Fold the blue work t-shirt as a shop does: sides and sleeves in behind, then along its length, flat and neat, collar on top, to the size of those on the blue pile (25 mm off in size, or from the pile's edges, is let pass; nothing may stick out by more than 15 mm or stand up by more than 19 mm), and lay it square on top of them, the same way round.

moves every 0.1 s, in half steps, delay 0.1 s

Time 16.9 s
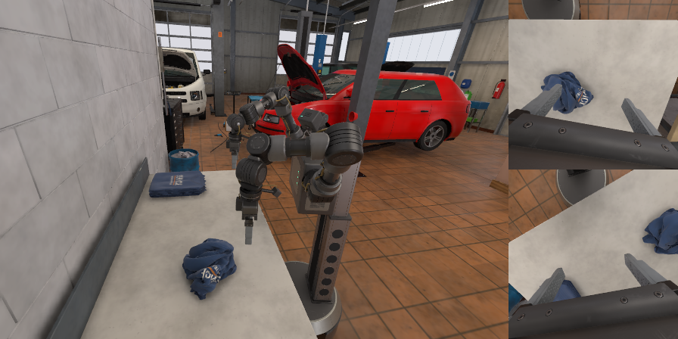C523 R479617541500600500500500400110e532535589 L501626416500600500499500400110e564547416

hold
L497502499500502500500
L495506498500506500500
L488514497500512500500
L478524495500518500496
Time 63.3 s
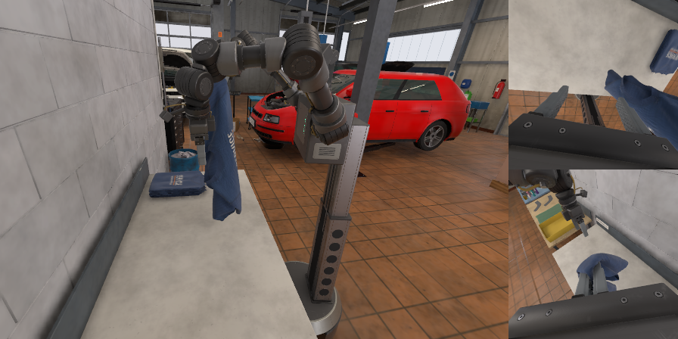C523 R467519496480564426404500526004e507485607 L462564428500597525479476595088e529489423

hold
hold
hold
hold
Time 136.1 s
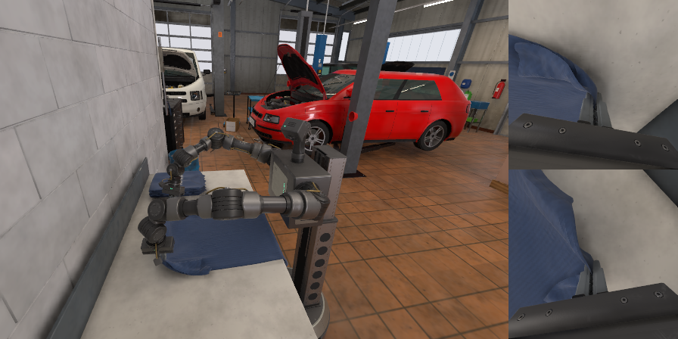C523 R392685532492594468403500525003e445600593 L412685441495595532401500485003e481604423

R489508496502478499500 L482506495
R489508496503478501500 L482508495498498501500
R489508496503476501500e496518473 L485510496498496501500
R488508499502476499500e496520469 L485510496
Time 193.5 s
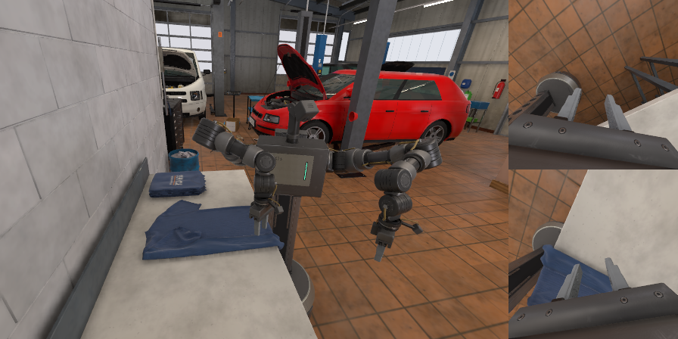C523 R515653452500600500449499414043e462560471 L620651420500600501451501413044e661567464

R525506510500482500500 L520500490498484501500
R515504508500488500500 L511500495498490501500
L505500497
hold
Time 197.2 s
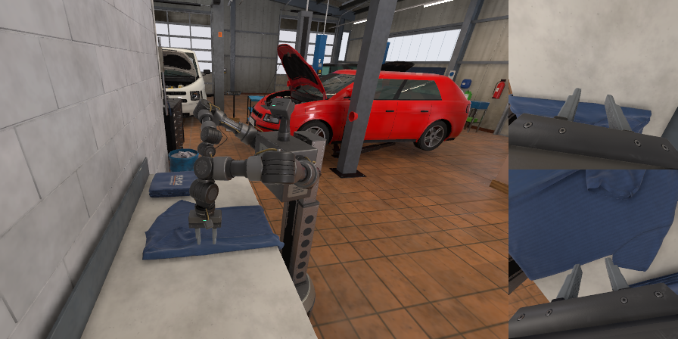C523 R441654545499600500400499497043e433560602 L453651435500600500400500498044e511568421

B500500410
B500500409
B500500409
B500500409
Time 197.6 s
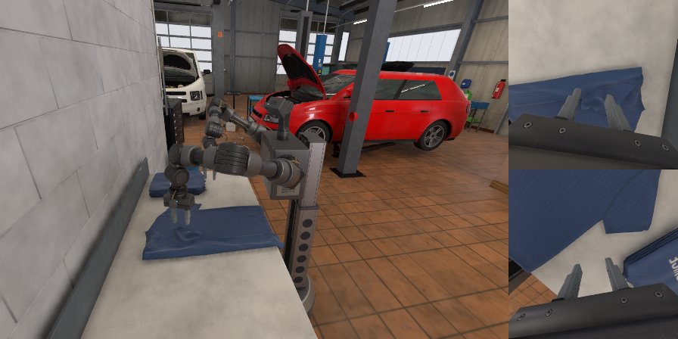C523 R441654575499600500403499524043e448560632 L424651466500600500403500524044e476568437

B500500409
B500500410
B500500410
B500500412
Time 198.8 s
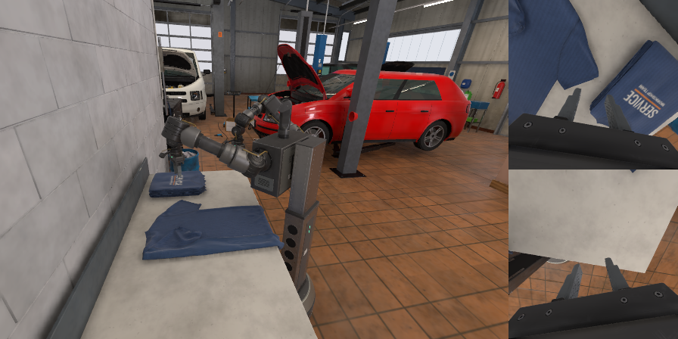C523 R481654647500600501445499584043e524560684 L394651579500600500445500584044e412568522

B500500428
B500500431
B500500435
L501500497 B500500438
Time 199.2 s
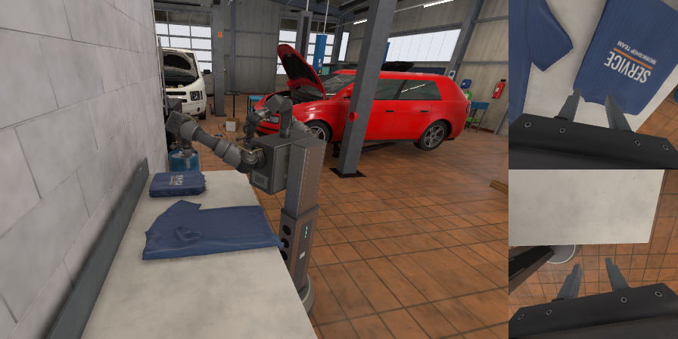C523 R500654660500600501463499593043e550560687 L401651611500600500463500593044e407568551

B500500441
B500500444
B500500449
B500500453
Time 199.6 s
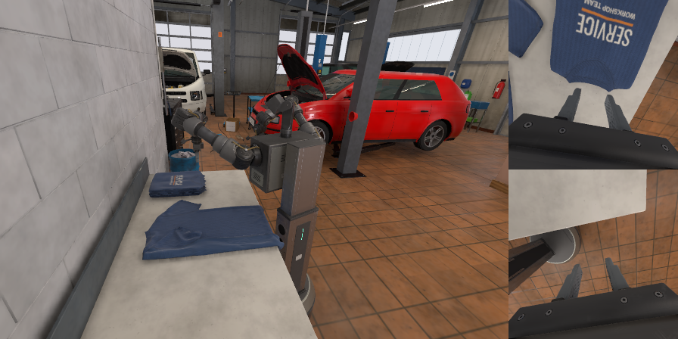C523 R517654667500600501479499598043e571560685 L411651635500600500479500598044e407568575

L499500498 B500500456
B500500459
B500500464
R499500498 B500500469
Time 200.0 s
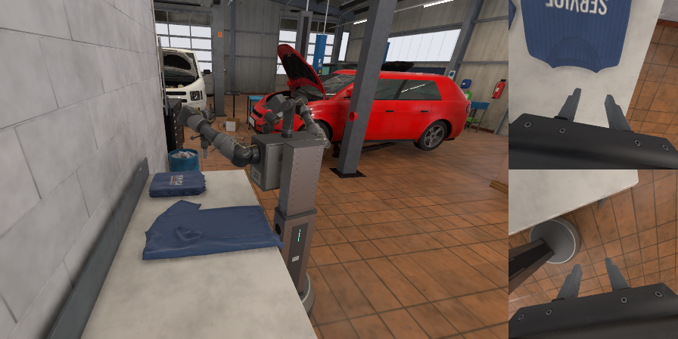C523 R530654670500600501491499600043e586560682 L421651651500600500491500600044e410568592

L499500498 B500500473
B500500477
B500500480
B500500485
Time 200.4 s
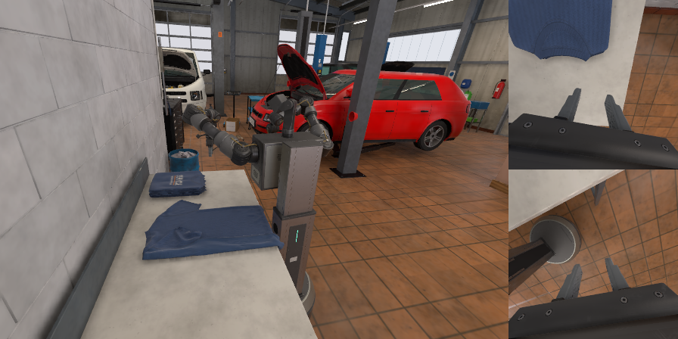C523 R537654672500600501498499600043e594560680 L427651660500600500498500600044e413568602

R498500501 L499498498 B500500490
B500500494
hold
hold
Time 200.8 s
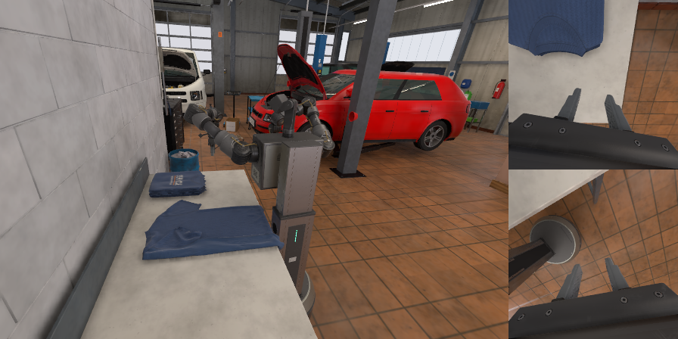C523 R540654672500600501500499600043e596560679 L430651662500600500500500600044e413568605

hold
hold
B498500501
B488500504
B473500509
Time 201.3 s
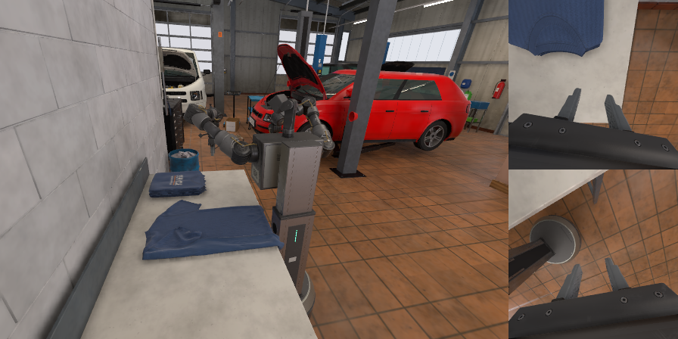C523 R540654672500600501500499600043e596560677 L430651662500600500500500600044e414568603

B458499515
B448499519
B442499521
L501496493 B441499520
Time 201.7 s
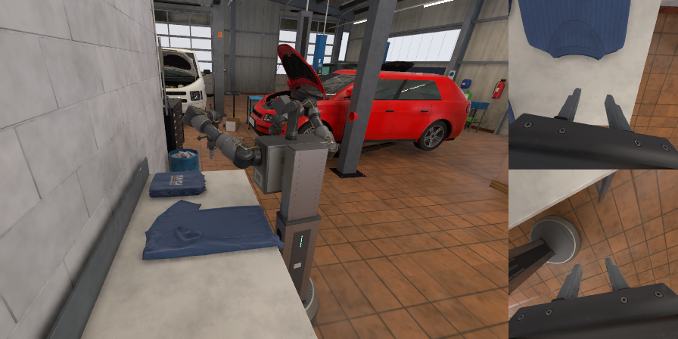C523 R540654654500600501495500600043e597560660 L431651639500600500496500600044e419568577

B445499519
L499504507 B455499516
L501502506 B468500511
B484500505
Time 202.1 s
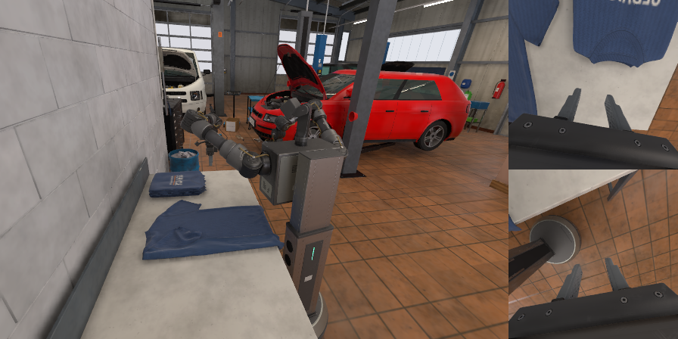C523 R543654632500600501490499599043e599560644 L434651611500600500490500600044e424568552

B490500498
B483500492
B467500483
B453501476
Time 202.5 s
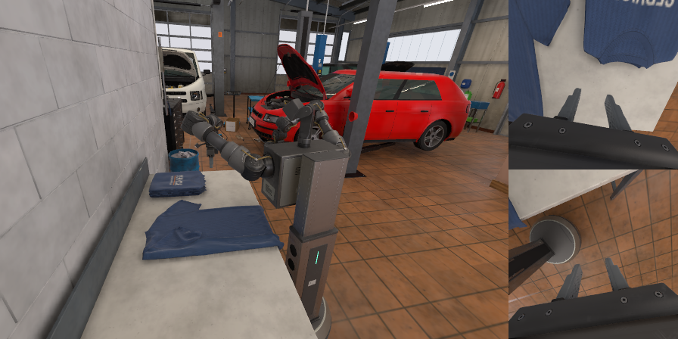C523 R545655629500600500490500600043e601560640 L436652609500600499491501600044e426568549

B444501472
B444501473
L505494491 B448501475
B459501479
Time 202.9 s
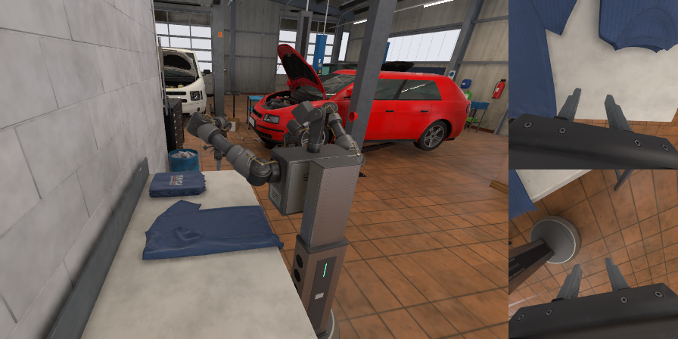C523 R562654609500600501498499600043e618559617 L452651596500600500498500600044e436568539

B474500487
L494512514 B491500498
B499500514
B501500533
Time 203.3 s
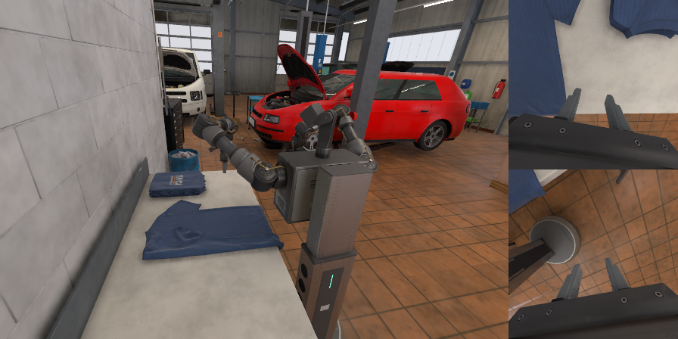C523 R570654599500600501502499600043e625560605 L460651591500600500502500600044e442568533

L496498495 B500500550
R495498494 L494498492 B500500558
B500500556
B500500545
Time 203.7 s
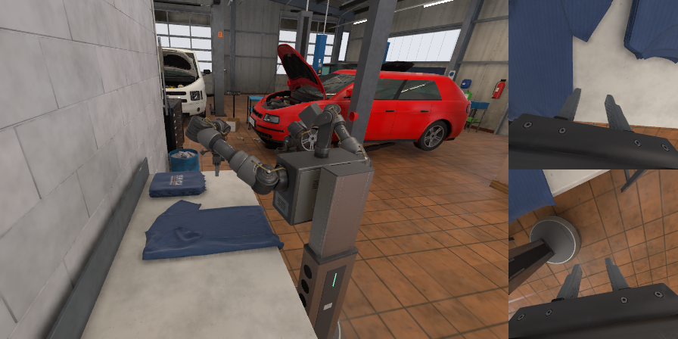C523 R556654596500600501489499599043e612560609 L447651575500600500490500599044e437568516

B500500528
R506500504 L507498505
R506500504
hold
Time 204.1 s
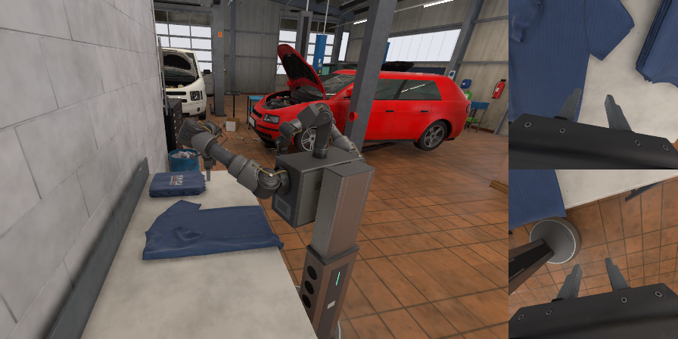C523 R546654594500600501480499598043e600560611 L440651563500600500481500598044e435568503

hold
hold
hold
hold
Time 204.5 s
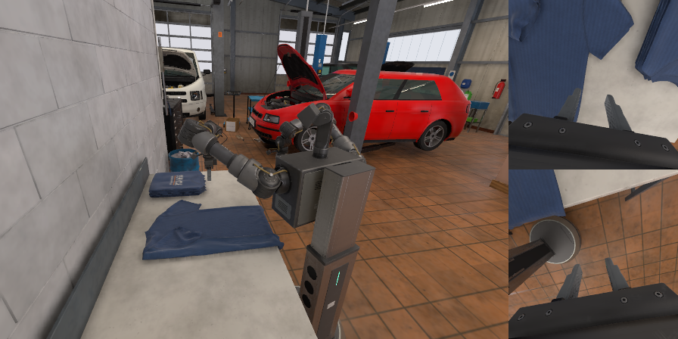C523 R546654594500600501481499598043e601560611 L440651563500600500481500598044e435568504

hold
R494504496 L492504502
R483510488 L479510503
R465518475 L457522508
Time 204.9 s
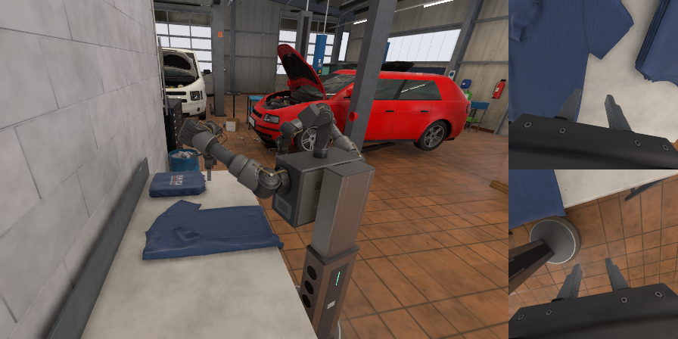C523 R546655593500600501481499598043e599561611 L439652563500600500481500598044e435569504

R450526467500498500500 L439532512500498500500
R437534457 L422540514
R430540452 L412546516500498500500
R428542448498498501500 L408548516
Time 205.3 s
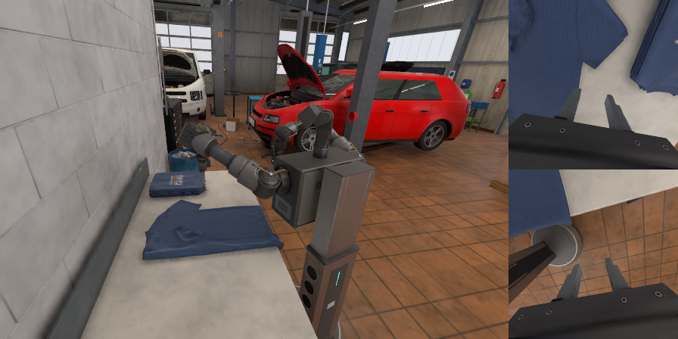C523 R537659588500600501480499598043e589564609 L429657565500600500480500598044e435573506

R428542448 L409546518501498502500
R426540449 L409546518
R429540450501498502500e423532451 L411544519501498502500
R435538454e432530453 L416544515
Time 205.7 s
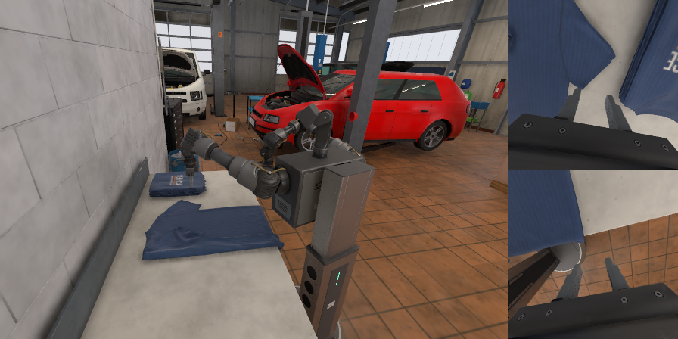C523 R522668577500600500479500598043e572572602 L410667569500600500479501598044e435581514

R445532460500498500500e446526458 L428538513501498502500
R459522471 L449526509
R475512481 L469514509
R489506492 L485504505e514528524
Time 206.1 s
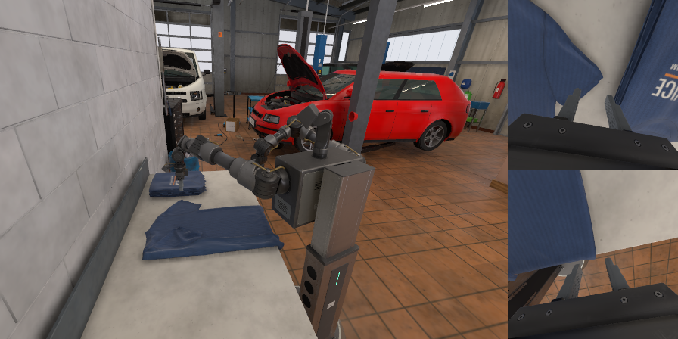C523 R510675568501600500478500597043e559578592 L395675571500600500478500597044e441595528

hold
hold
hold
hold
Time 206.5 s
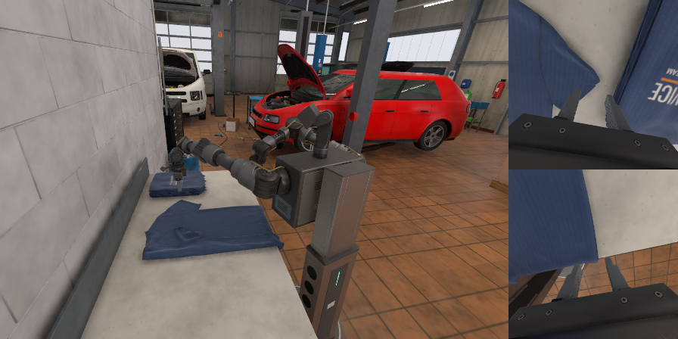C523 R509675568500600500478500597043e559578592 L394675572500600500478500597044e442597530

R503508501 L500508500
R504518500 L501518502
R505536502500498500500 L500536504500498500500
R505548502 L498550505
R507558501 L498560505
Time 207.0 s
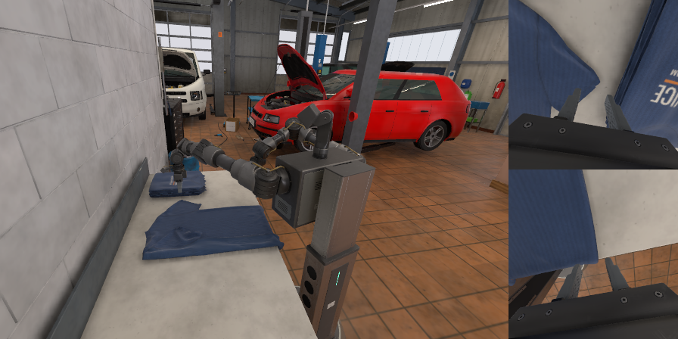C523 R510680568500600500477500597043e558582593 L393680572500600500477500597044e442602531

R507558501501500502500 L498560505
R504552500 L501552502
R504544500 L500542500502500499500
R502536499 L500534500
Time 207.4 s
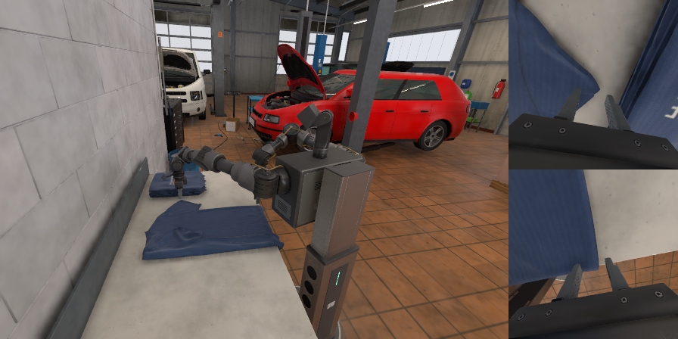C523 R511691568500600500477500597043e557590594 L393692573500600500477500597044e443610532

R500532500 L500532500
R500524500 L501526502
R500516500 L500516500
R500508500 L500508500
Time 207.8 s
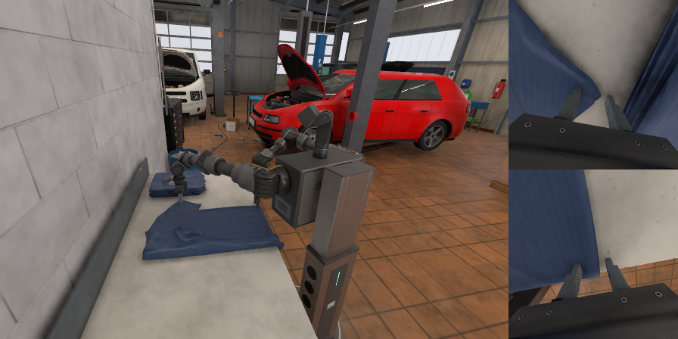C523 R511697568500600500477500597043e556594594 L393697573500600500477500597044e444614533

hold
hold
hold
hold
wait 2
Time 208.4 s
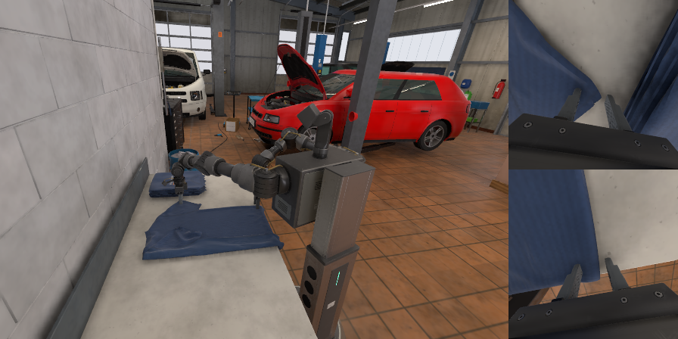C523 R511698568500600500477500597043e556595594 L393698573500600500477500597044e444615533

hold
R501504502 L500502500
R503506501497500499494 L500504500498500501492
R503504496 L501502497
R502504495500500500487 L503502496500502500486
R502504495 L502502495
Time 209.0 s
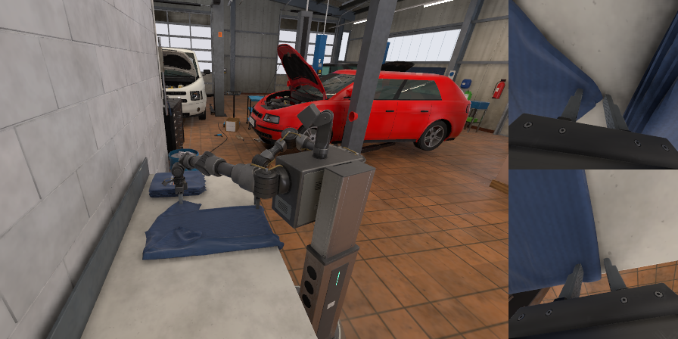C523 R511698568500600499477501597037e556595594 L393698573500600500477500597037e444615533

R501504493502500499490 L501502493500500500490
R503504492500500500490 L500502491500500500490
R501504493500500500495 L501502493500500500494
R503504492 L501502493
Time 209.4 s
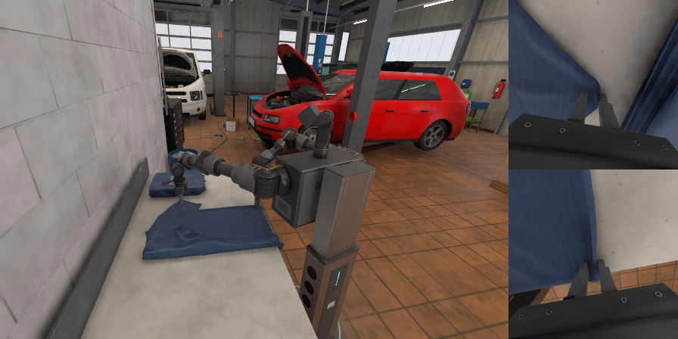C523 R511698566500600499477501597016e556595594 L394698571500600500477500597015e442613530

R503504492500500500496 L503502492500500500497
R503504492
R501504493500500500494 L502502495500500500494
R501504493500500500494 L502502495500500500494
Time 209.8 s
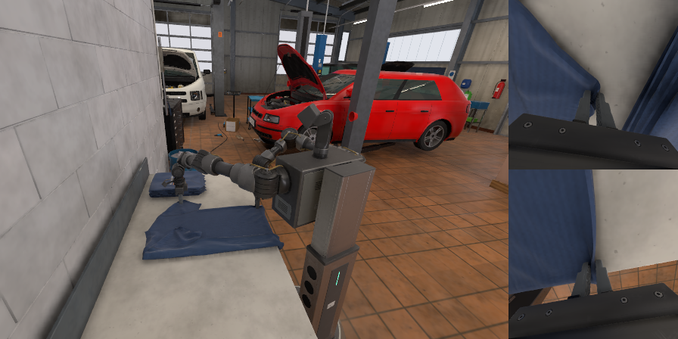C523 R512698565500600499477501597011e556595593 L394699570500600500477500597012e440611529

R501504493 L501502493
hold
R502504495
hold
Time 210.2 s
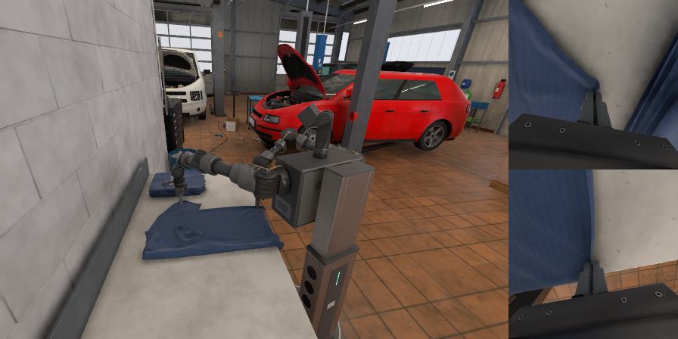C523 R512698564499600499477500597004e555595593 L394698569500600500477500597003e439610527

hold
hold
R501502497 L499496498
R501498497 L499486498502500499500
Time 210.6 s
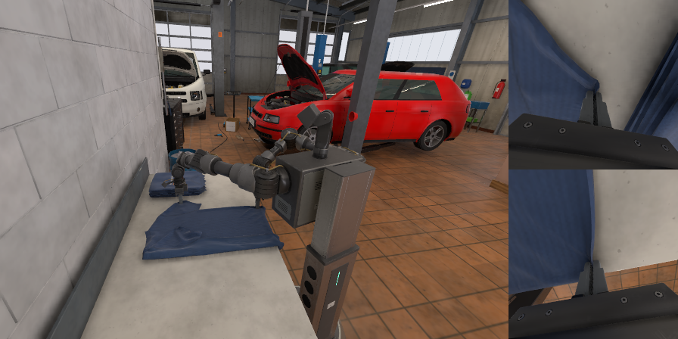C523 R512698564499600499477500597004e555595593 L394698569500600500477500597003e439610526

R501492497499500503500 L500472496504500500500
R501484497500500504500 L503456492507500501500
R503478496500500504500 L503444488509500500500
R502476495498500505500 L504438485511500499500
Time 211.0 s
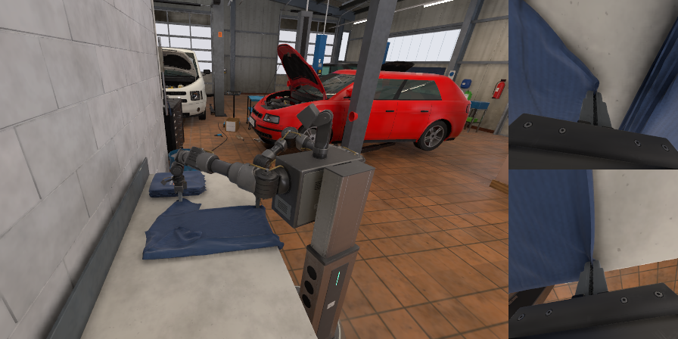C523 R512696563497600499477500597003e557593594 L394691567500600504477496597003e434602518

R502476495498500505500 L504440480511498499500
R502478495499500507500 L505444478511500499500
R503478492499500507500 L505446473509500500500
R503478488499500507500 L507448468509500500500
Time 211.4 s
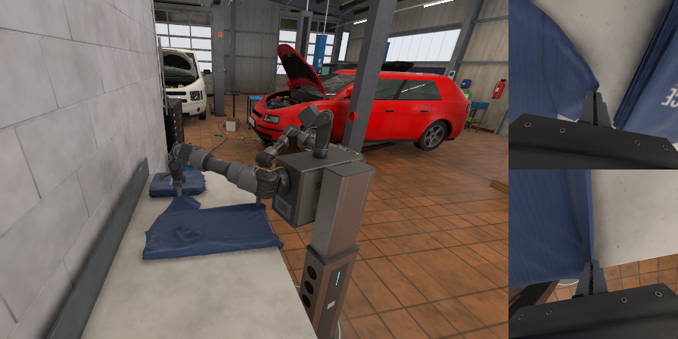C523 R512692563493600498477500597003e558591596 L395680564500599511477489597003e429595507

R504480485498500505500 L510448462509500500500
R505482484498500505500 L512450456511500499500
R505482482498500505500 L510456453511500499500
R505484482499500507500 L509460451510500502500
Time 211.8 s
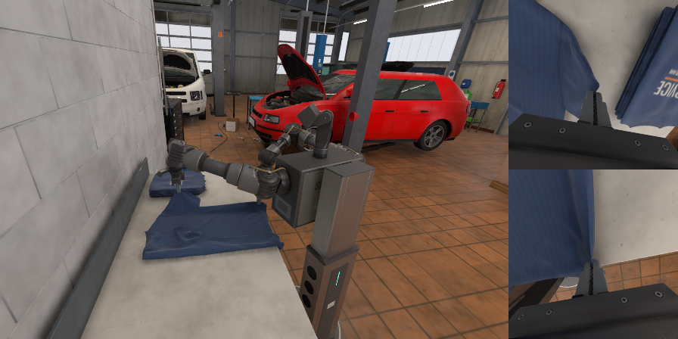C523 R513687559488599497477500597003e560588597 L397669554499598519477482596003e424589487

R505486482499500507500 L511464450509500500500
R505488482498500505500 L514470451509500500500
R506488481498500505500e502488499 L514474446509502500500
R506490479498500505500e501488497 L513474445509502500500
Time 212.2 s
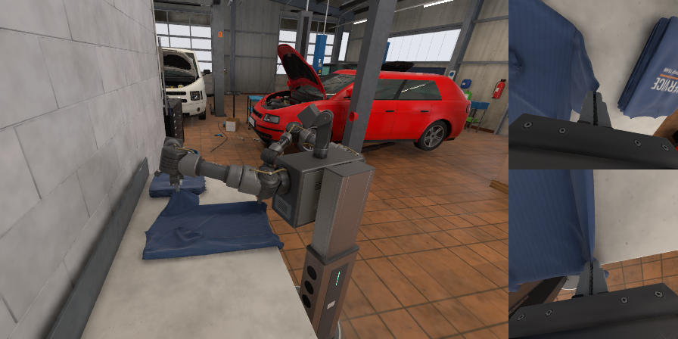C523 R514684555484599496477500597003e561586597 L400663544498597525478475594003e422589470

R506490479498500505500 L512476443509500500500
R505492478498500505500 L515478439509500500500
R506492479499500507500 L515482439509500500500
R506496477499500507500 L515488439509502500500
